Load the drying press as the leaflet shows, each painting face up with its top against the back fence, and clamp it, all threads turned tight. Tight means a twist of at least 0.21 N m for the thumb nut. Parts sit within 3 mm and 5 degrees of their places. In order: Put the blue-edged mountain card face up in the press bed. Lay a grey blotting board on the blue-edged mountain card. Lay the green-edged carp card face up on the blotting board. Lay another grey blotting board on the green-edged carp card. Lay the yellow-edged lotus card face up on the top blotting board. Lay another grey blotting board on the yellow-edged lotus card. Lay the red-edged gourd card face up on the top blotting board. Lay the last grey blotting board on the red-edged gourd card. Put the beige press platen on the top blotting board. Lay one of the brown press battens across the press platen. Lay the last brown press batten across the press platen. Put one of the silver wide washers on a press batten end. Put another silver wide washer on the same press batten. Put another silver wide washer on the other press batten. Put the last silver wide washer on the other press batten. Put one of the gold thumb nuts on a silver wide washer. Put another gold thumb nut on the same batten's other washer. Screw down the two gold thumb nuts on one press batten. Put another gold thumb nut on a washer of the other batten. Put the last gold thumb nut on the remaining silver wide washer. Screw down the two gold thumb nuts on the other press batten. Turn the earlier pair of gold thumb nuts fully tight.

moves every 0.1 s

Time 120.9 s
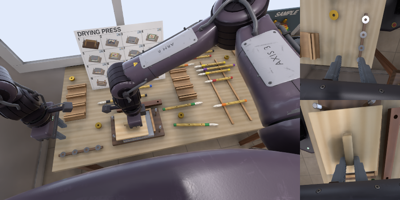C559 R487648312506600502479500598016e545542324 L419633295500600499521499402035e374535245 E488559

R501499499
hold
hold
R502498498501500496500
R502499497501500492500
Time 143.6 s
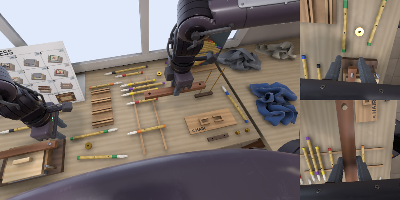C559 R521614328501600500522500403025e590521310 L419633295500600499521499402035e373535245 E488559

R458502467e465492514
R458502466e462497515
R459503467e458499514
R459503467e455500512
R460504468e455504510
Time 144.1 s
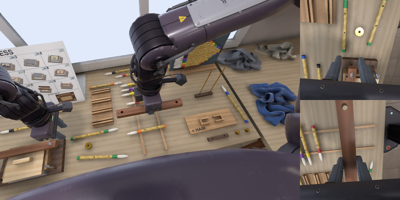C559 R498616310500600501522500402025e568518317 L419633295500600499521499402035e374535245 E488559

R464509471e456506507
R471515476
R483525485
R494535494
R500536498
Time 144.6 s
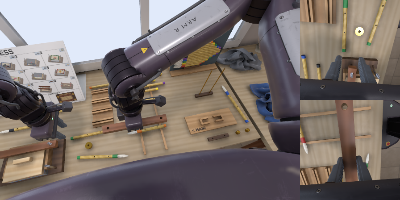C559 R487629301500600500522500402025e550525321 L419633295500600499521499402035e374535245 E488559

R502530499
R501518500
R501507499500501500500e496502500
R501501499
hold
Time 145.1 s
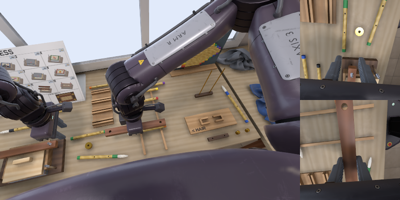C559 R487637301500600500521500402025e547530322 L419633295500600500521499402035e374535245 E488559

hold
hold
B500502500
B499507500
B498513500
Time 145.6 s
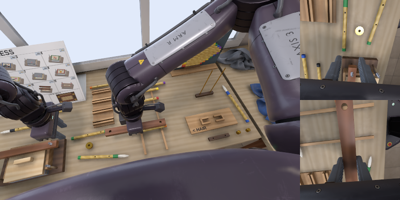C559 R486637301500600500521500402025e547530322 L419633295500600499521499402035e373535245 E488559

B497521501
B496528501
B495534501
B494539501
B494545501
